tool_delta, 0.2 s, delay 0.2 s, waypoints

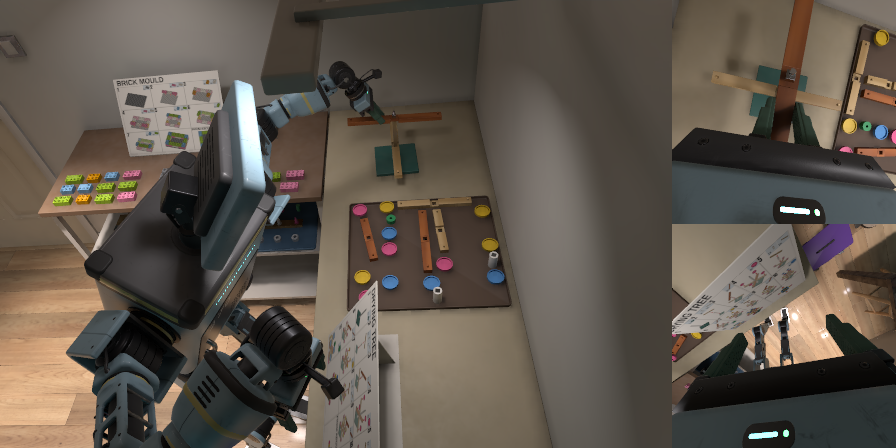R -164 871 367, 0 100 0, -40 0 -92, 110. L 16 1068 1391, 53 85 0, 0 0 -100, 25. Base. Camera 1274, -9 75 66, 99 12 0

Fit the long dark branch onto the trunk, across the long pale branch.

R500500500500500500500 L483501529500500501491 B499500500
